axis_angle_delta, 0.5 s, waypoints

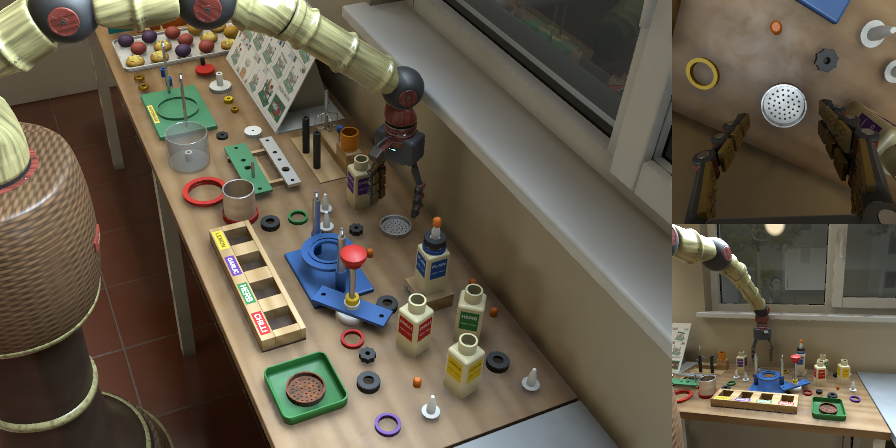R 822 61 928, 2 0 -100, -73 69 -1, 82. Base. Camera 516 -1274 2001, 10 76 -64, 99 -12 1

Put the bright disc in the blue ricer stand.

position: 0.3 0.0 -4.8; rotation: 0.62 -0.67 0.41 0.6
base: 0.0 0.0 0.0
